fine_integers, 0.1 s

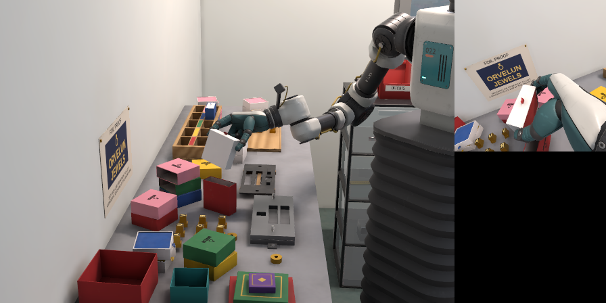R 444 -388 202, 84 19 -51, 31 -94 16, 80, tips 15 -1 125, 23 94 125, 6 95 126, -10 43 56, -22 42 51. Base. Camera 1357 904 738, -55 -77 -34, -81 58 0
44379,-38818,20153,-26625,-5508,-15475,8009,1494,-65,12462,2342,9421,12549,608,9468,12550,-1011,4338,5567,-2189,4171,5097,0,0,0

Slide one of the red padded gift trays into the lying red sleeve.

44003,-38424,17618,-26171,-5070,-15772,6510,1484,1311,12538,2349,8655,12627,602,8845,12537,-1025,4368,5548,-2132,4127,5182,-1,-3,0
